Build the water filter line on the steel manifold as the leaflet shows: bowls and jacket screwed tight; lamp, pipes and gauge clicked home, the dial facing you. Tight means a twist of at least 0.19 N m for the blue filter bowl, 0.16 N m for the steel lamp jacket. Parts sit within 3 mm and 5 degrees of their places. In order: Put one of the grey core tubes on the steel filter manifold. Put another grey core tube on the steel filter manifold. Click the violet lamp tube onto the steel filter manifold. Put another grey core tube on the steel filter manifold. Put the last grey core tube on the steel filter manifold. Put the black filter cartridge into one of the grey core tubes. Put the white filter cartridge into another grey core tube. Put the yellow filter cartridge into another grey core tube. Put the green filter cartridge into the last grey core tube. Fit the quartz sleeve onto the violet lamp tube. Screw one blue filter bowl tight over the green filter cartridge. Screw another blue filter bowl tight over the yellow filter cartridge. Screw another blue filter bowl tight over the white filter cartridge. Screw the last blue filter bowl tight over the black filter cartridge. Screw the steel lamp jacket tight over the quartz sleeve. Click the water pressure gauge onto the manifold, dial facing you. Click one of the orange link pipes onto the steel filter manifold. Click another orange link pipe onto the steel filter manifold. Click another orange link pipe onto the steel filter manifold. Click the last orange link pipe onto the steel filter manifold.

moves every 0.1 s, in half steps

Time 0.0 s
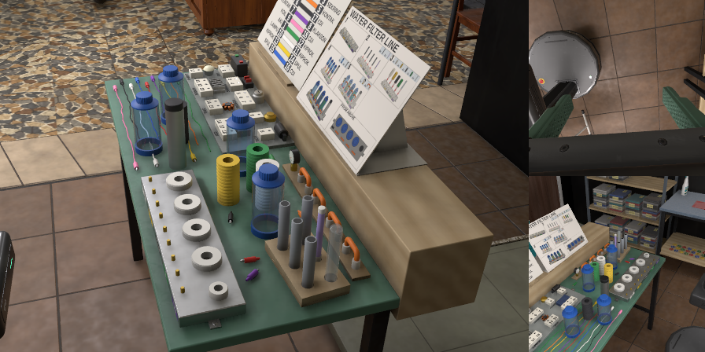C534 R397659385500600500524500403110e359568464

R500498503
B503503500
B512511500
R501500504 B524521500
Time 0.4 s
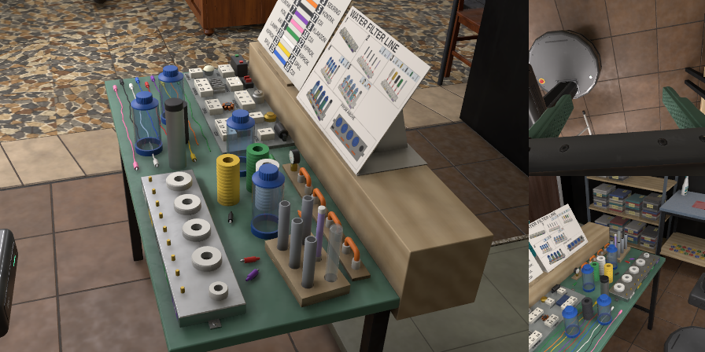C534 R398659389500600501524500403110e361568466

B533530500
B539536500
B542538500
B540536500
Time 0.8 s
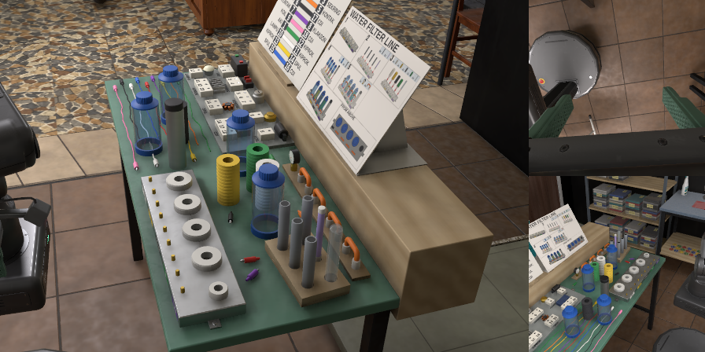C534 R412659409500600500524500403110e373568485

B534531500
B525523501
B514513501
hold
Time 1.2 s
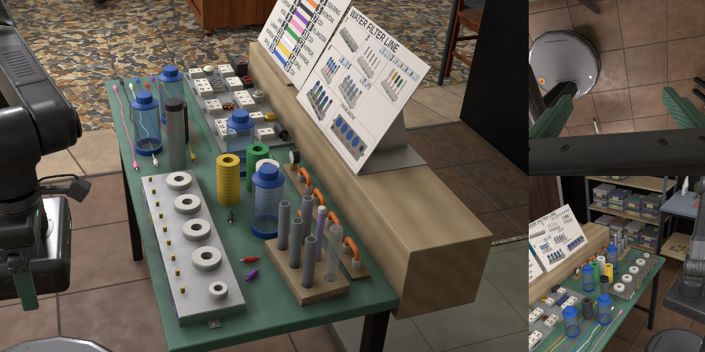C534 R420659420500600500524500403110e382568497

hold
hold
hold
hold
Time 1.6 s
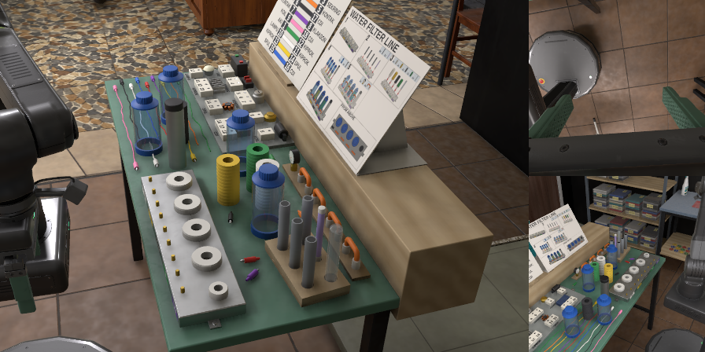C534 R419659419500600500524500403110e382568497

R500502503
R500514503e500514500
R500530503e500532500
R500542503e500542500
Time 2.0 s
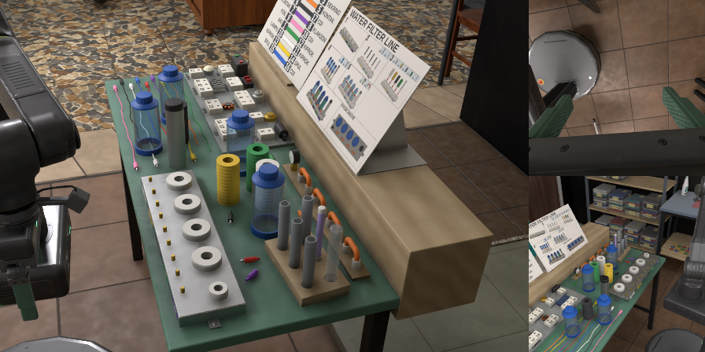C534 R419664419500600500524500403110e382571497

R499550501e501542499
R499548501e501542499
R500542503e500542500
R500538503e499542501
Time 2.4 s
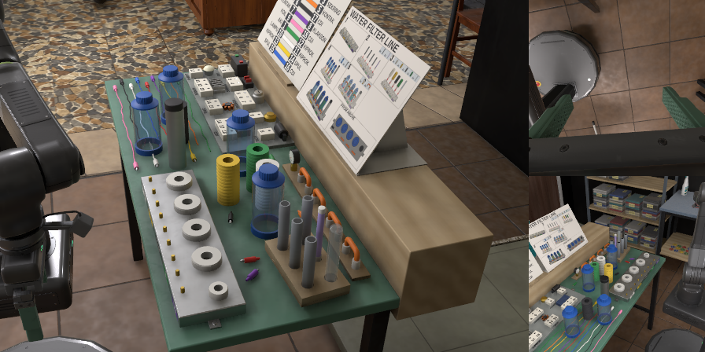C534 R419675419500600500524500403110e382581497

R500536503e499542501
R500526503e497538503
Re497520503
hold
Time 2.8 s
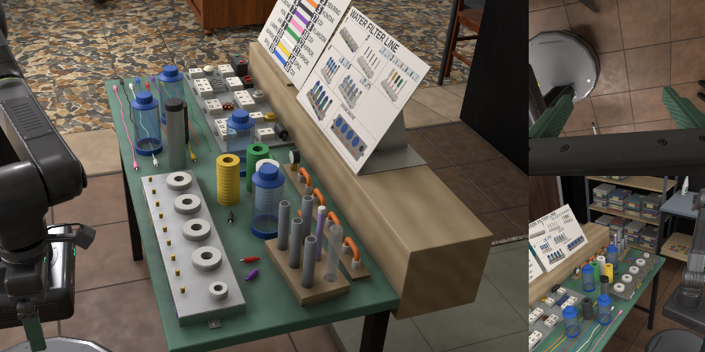C534 R419679419500600500524500403110e382588497

hold
hold
hold
R505490506500500500460
R512482513500500500460
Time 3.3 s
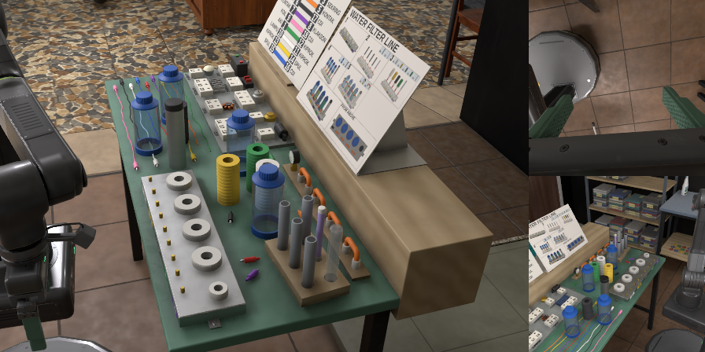C534 R420678419500600500524500403110e382588498

R528486528500500500460
R545494540
R561502555500500500460
R573508566500498500460
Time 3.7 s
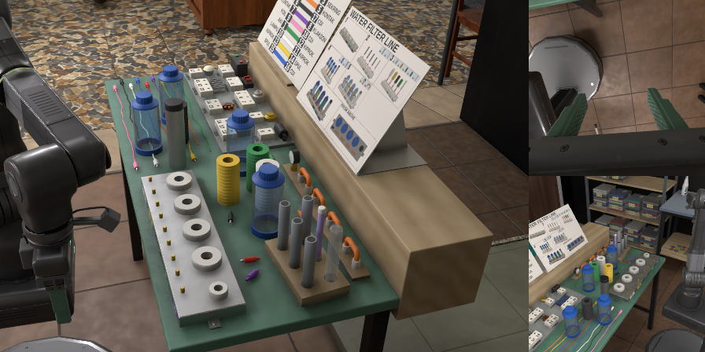C534 R429677428500600500524500403066e382587501

R579512572
R580512573501498499500
R580512573501498499500
R580512570500498500500
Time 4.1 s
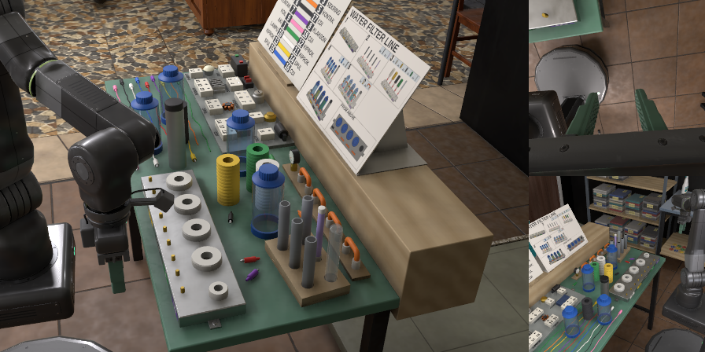C534 R446679443499600500526500403044e386587505

R580512570
R580512573501498499500
R580512573501496499500
R582512572
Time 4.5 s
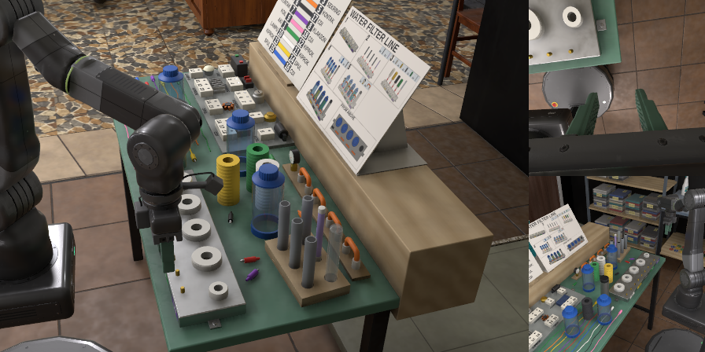C534 R464682459499600500528500404044e393589507

R580512570501498499500
R579512572501498499500
R579512572
R580512570501498499500
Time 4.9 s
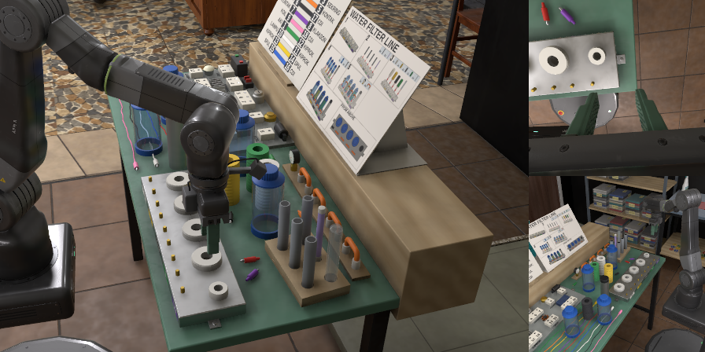C534 R482685475499600500529501404044e404592510

R580512570501496499500
R579512572
R579510572
R577510570501498499500
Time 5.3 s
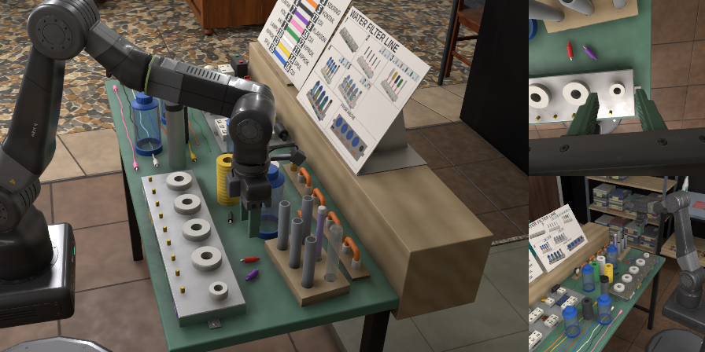C534 R500688491499600501530501405044e417597514

R575510567
R569510564500498497500
R562510557500498497500
R554510551
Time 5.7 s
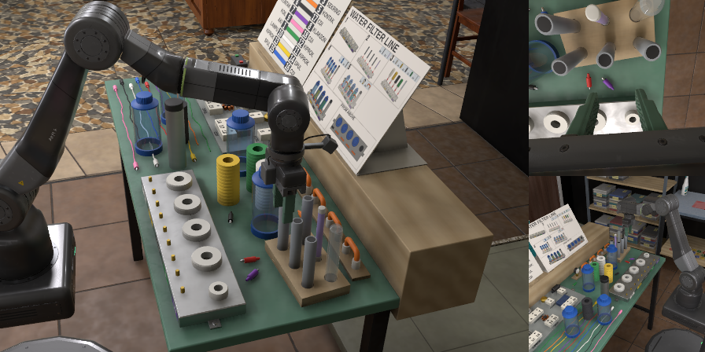C534 R515690505499600501532501405044e428604519

R543512539
R531516528
R519518518
R508516509
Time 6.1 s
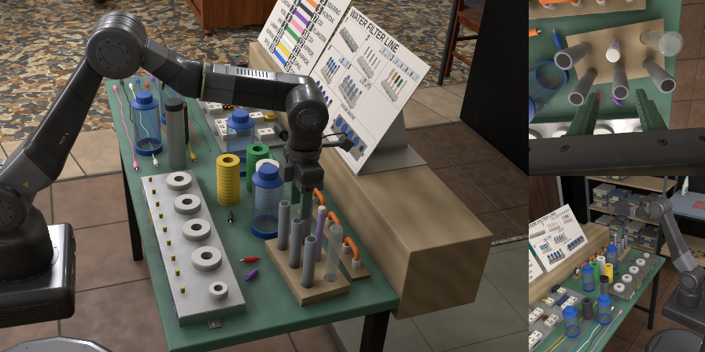C534 R523694512499600501532501405044e435609522

R500508503
R499502501
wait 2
R497498500
hold
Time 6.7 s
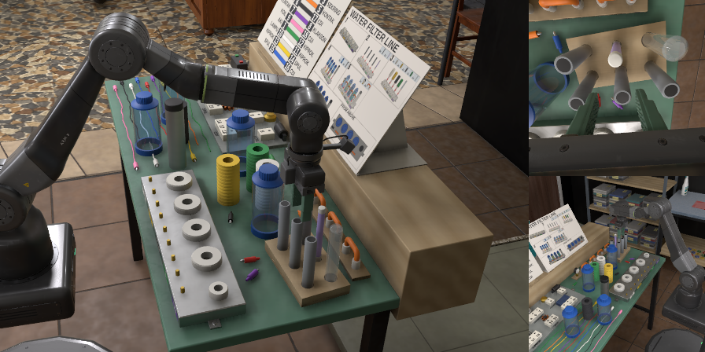C534 R524695512500600501532501405044e436610522

R496496498
R494496500
hold
hold
hold
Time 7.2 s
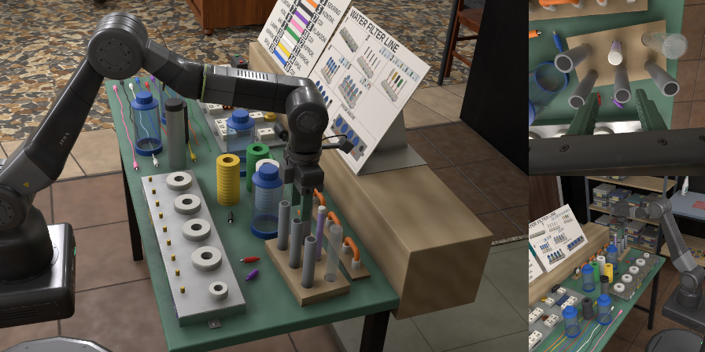C534 R523695512500600501532501405044e435609522

R496508496
R495520491
R493532490
R493540493
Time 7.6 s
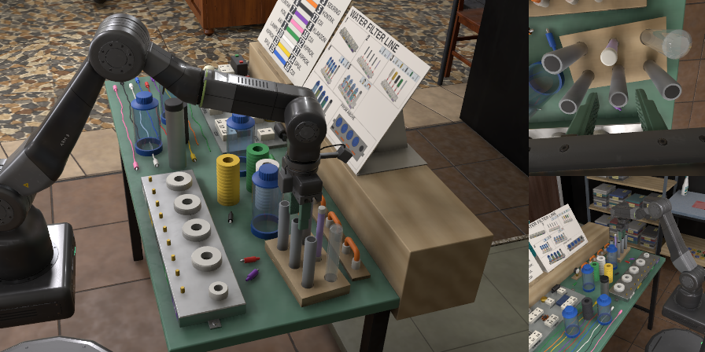C534 R522701510500600501532501405044e436610522

R496538496
R497532500
R497524500
R497516500
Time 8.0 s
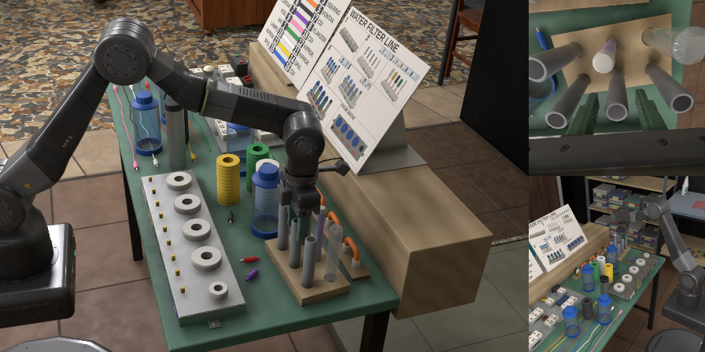C534 R522708510500600501532501405044e438612521

R499508501
hold
hold
R497498500497500500477
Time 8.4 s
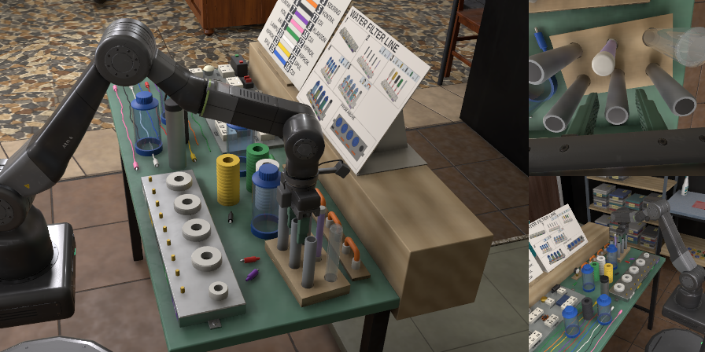C534 R522708510500600501532501405044e438612522

hold
R499498501500500500500
hold
R497498500
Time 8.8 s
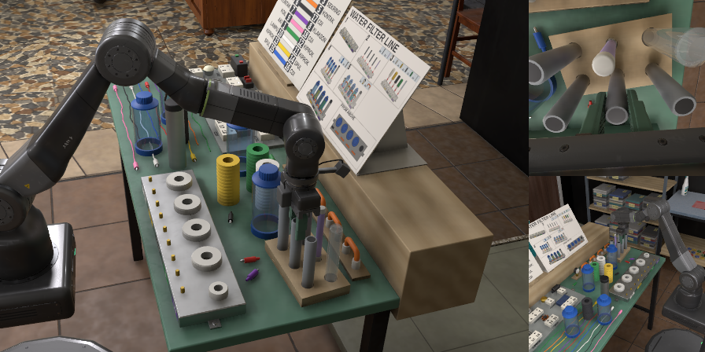C534 R522708510500600500532500405024e438612522

hold
hold
R499498501500500500496
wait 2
R497484500500500500505
R497468500
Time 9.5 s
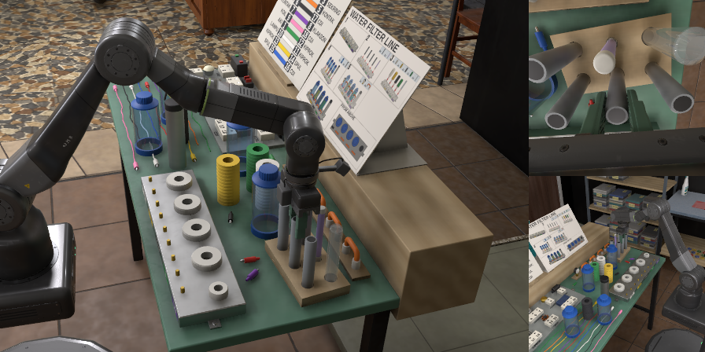C534 R522706510499600500532500405024e438612522

R494456500
R489450499
R474450502
R457458501
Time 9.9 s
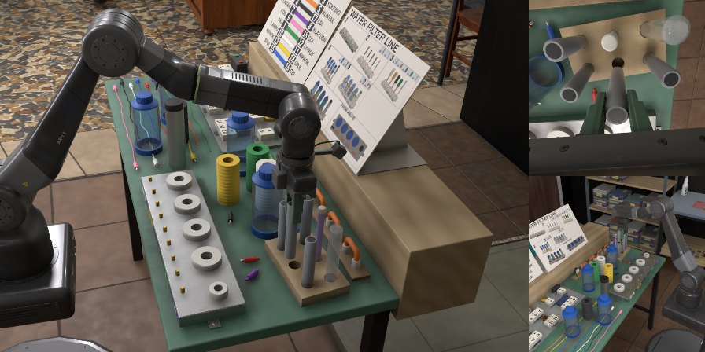C534 R518696510500600500532500405024e433608522

R441470500
R428478501
R412486501
R399492502
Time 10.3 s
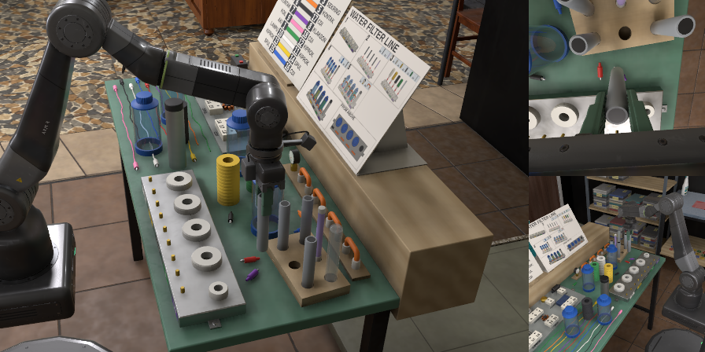C534 R501692510500600500532500405024e419598521

R399496502
R406496501
R416498500
R426500499
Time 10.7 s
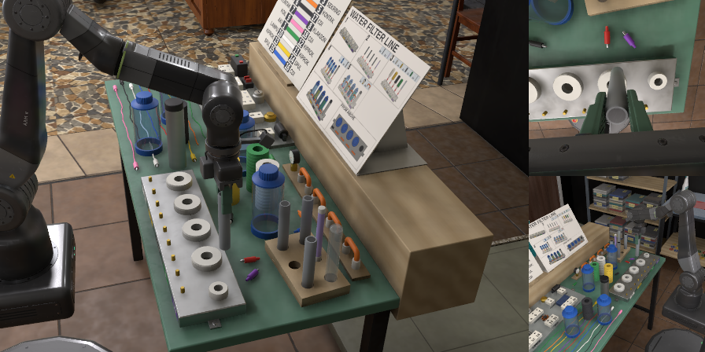C534 R482692510500600500532500405024e402591521

R441506500
R456512502
R474518502
R489518499
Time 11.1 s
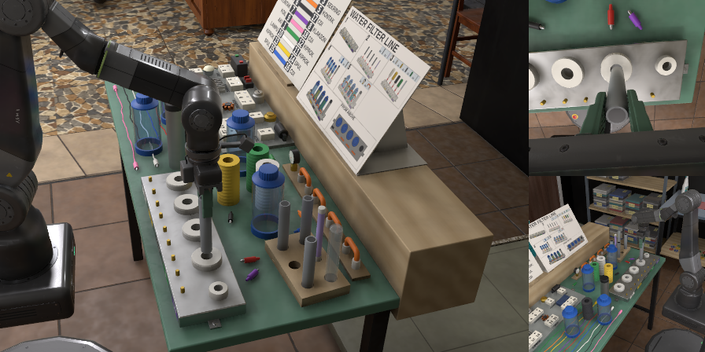C534 R474695510500600500532500405024e395589520

R497510500
hold
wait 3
R500500500
hold
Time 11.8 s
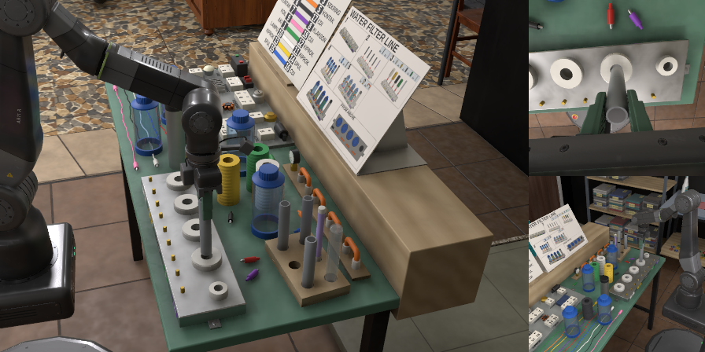C534 R474696510499600500532500405024e396589520

hold
hold
R499506501
R500512503
R500514503
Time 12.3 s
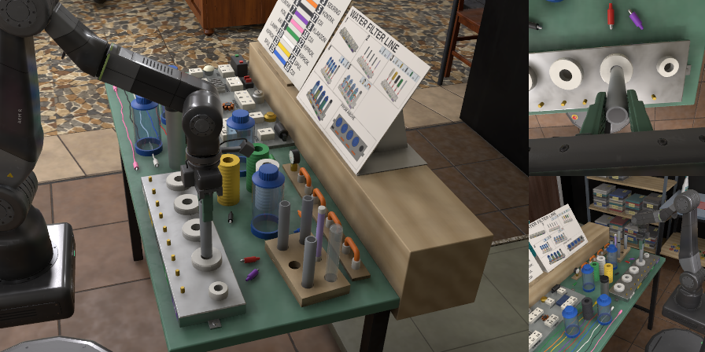C534 R474698510499600500532500405024e397589520

R499514501
R497514500
R497514500
R499514501
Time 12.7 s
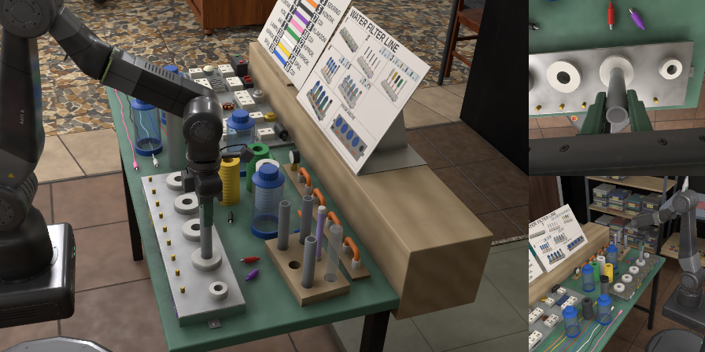C534 R474701510499600500532500405024e399590521

R499512501
R497508500
hold
hold
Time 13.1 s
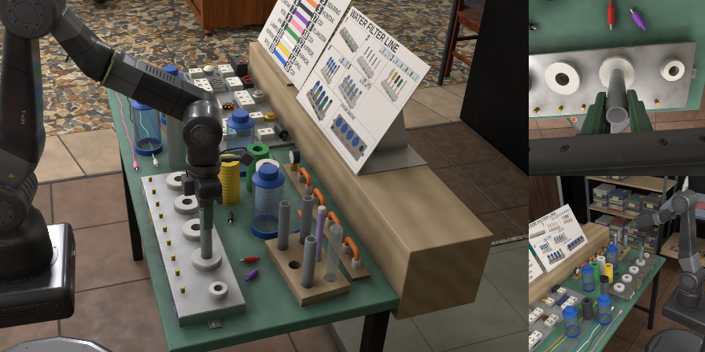C534 R474703510500600500532500405024e400590521

hold
R500502500500500500520
hold
hold
hold
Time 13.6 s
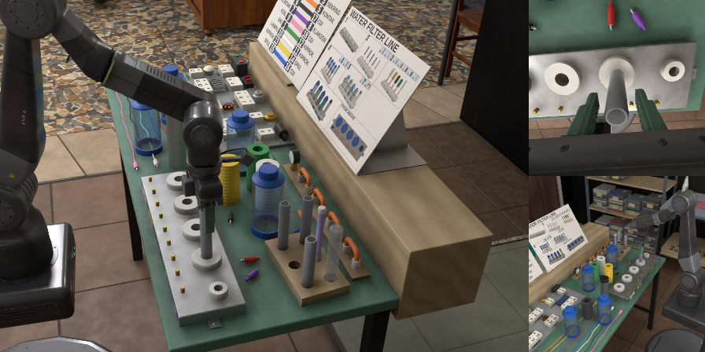C534 R474703510500600500532501405044e400590521

R497498500
hold
hold
hold
R499486501
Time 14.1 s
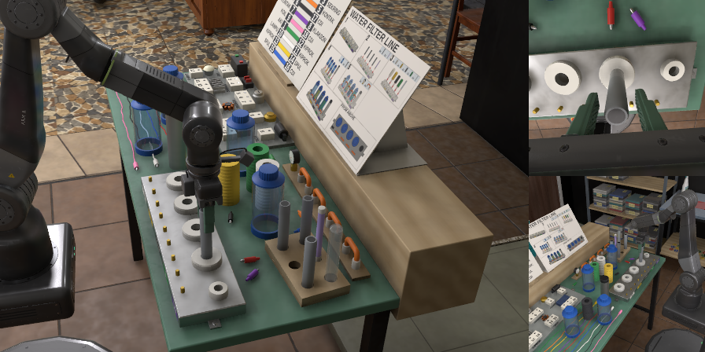C534 R474703510500600500532501405044e400590521

R499470501
R497456500
R500450500
R507454502
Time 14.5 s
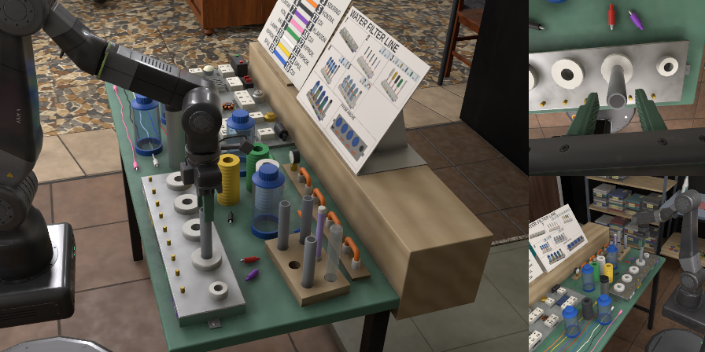C534 R474695510500600500532500405044e395589520

R517464506
R536474513
R557482521
R579490528
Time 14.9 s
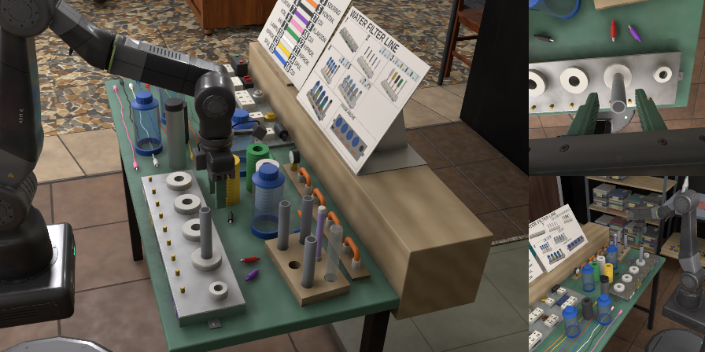C534 R482688513500600500532500405044e399590521

R591492531
R591492531
R584492529
R574494528
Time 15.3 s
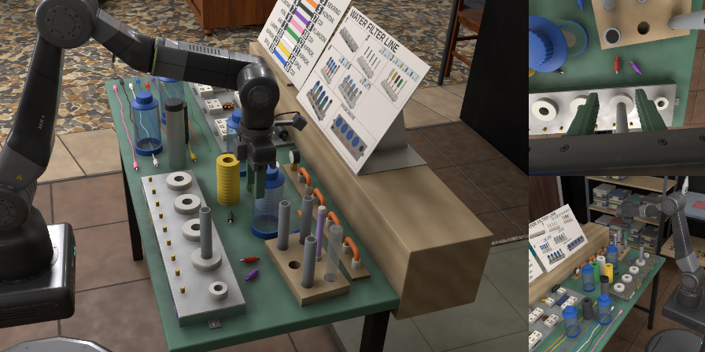C534 R502687520499600500532501405044e415596525

R564496523
R552500518
R539508513
R524512508
